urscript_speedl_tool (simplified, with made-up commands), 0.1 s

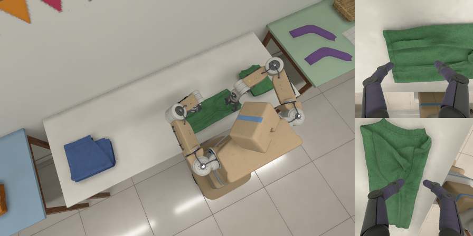R 349 1412 574, 0 100 0, 60 0 -80, 41, tips 0 -29 146, 0 28 147. L 76 1423 523, 0 100 0, 89 0 45, 90, tips 0 54 146, 0 -53 147. Base. Camera 1512, -2 94 33, 100 2 0

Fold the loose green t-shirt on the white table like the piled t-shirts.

right: speedl(in_tool([-0.006, 0.014, -0.009, 0.00, 0.00, 0.00]), a=5)
right: rq_move(172)
right: set_thumb([0.000, 0.000, 0.000])
right: set_index([0.000, 0.000, 0.000])
left: speedl(in_tool([-0.013, -0.001, -0.006, 0.00, 0.00, 0.00]), a=5)
left: rq_move(74)
left: set_thumb([0.000, 0.000, 0.000])
left: set_index([0.000, 0.000, 0.000])
set_base([-0.003, 0.000, 0.36])
